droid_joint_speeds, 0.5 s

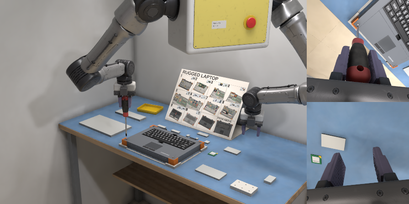R joints -35 25 -16 114 1 -69 66, 172 -281 119, 14 -11 -98, -62 -79 0, 52. L joints 30 36 -57 93 44 -84 23, 455 217 216, 0 1 -100, -38 -92 -1, 31. Torso joints 654. Base. Camera -1154 623 829, 89 -30 -34, -32 -95 -1

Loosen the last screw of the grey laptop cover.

[0.00, 0.00, 0.00, 0.00, 0.00, 0.00, 0.00, 0.45, 0.28, 0.12, -0.45, 0.01, 0.21, 0.22, -2.06, 1.00, 0.000, 0.000, 0.000, 0.000]
